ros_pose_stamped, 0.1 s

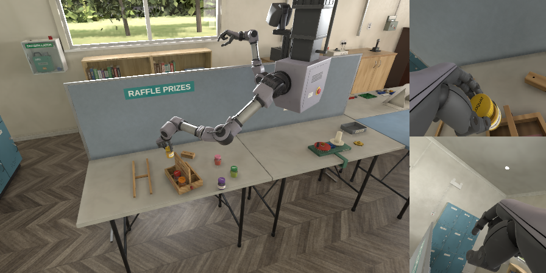R 644 -37 1528, 41 68 -61, 48 41 78, 15, tips 15 25 124, 22 68 126, 5 43 74, -11 40 66, -27 38 59. L 515 576 972, -2 -21 -98, -100 -4 3, 37, tips 15 -20 124, 23 -72 125, 5 -72 125, -12 -42 56, -28 -40 51. Base. Camera -575 1248 1789, 64 -58 -50, -68 -73 -2
right_pose: {position: {x: 0.6444, y: -0.0367, z: 1.5284}, orientation: {x: 0.329, y: 0.835, z: 0.435, w: 0.077}}
right_gripper: {position: 0.0153}
right_thumb: {thumb_x: 0.0150, thumb_y: 0.0253, thumb_z: 0.1241}
right_index: {index_x: 0.0223, index_y: 0.0678, index_z: 0.1256}
right_middle: {middle_x: 0.0050, middle_y: 0.0433, middle_z: 0.0741}
right_ring: {ring_x: -0.0113, ring_y: 0.0403, ring_z: 0.0657}
right_little: {little_x: -0.0271, little_y: 0.0377, little_z: 0.0593}
left_pose: {position: {x: 0.5149, y: 0.5760, z: 0.9721}, orientation: {x: 0.719, y: -0.687, z: 0.064, w: 0.085}}
left_gripper: {position: 0.0371}
left_thumb: {thumb_x: 0.0151, thumb_y: -0.0199, thumb_z: 0.1244}
left_index: {index_x: 0.0228, index_y: -0.0724, index_z: 0.1251}
left_middle: {middle_x: 0.0050, middle_y: -0.0717, middle_z: 0.1252}
left_ring: {ring_x: -0.0117, ring_y: -0.0421, ring_z: 0.0561}
left_little: {little_x: -0.0277, little_y: -0.0400, little_z: 0.0513}
base: {forward: 0.0000, left: 0.0000, turn_left: 0.000}

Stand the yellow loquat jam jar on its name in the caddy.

right_pose: {position: {x: 0.6445, y: -0.0367, z: 1.5285}, orientation: {x: 0.329, y: 0.835, z: 0.435, w: 0.077}}
right_gripper: {position: 0.0158}
right_thumb: {thumb_x: 0.0151, thumb_y: 0.0252, thumb_z: 0.1241}
right_index: {index_x: 0.0227, index_y: 0.0677, index_z: 0.1256}
right_middle: {middle_x: 0.0050, middle_y: 0.0432, middle_z: 0.0734}
right_ring: {ring_x: -0.0115, ring_y: 0.0403, ring_z: 0.0658}
right_little: {little_x: -0.0273, little_y: 0.0377, little_z: 0.0594}
left_pose: {position: {x: 0.4987, y: 0.5873, z: 0.9180}, orientation: {x: 0.748, y: -0.656, z: 0.074, w: 0.070}}
left_gripper: {position: 0.0227}
left_thumb: {thumb_x: 0.0169, thumb_y: -0.0371, thumb_z: 0.1210}
left_index: {index_x: 0.0217, index_y: -0.0631, index_z: 0.1233}
left_middle: {middle_x: 0.0050, middle_y: -0.0636, middle_z: 0.1229}
left_ring: {ring_x: -0.0116, ring_y: -0.0421, ring_z: 0.0560}
left_little: {little_x: -0.0275, little_y: -0.0401, little_z: 0.0513}
